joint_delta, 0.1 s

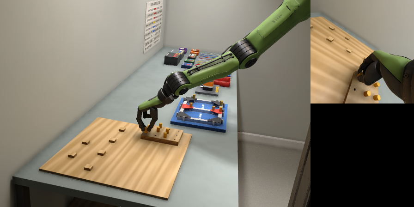R joints 15 34 54 -52 63, 470 -554 54, 0 0 -100, 39 -92 0, 5, tips 15 37 124, 24 57 125, 6 56 125, -10 41 60. Torso joints 923. Base. Camera 1280 227 592, -69 -63 -36, -70 72 7

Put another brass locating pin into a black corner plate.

R492509546441532495t501509497i499496498m500496498r500501498
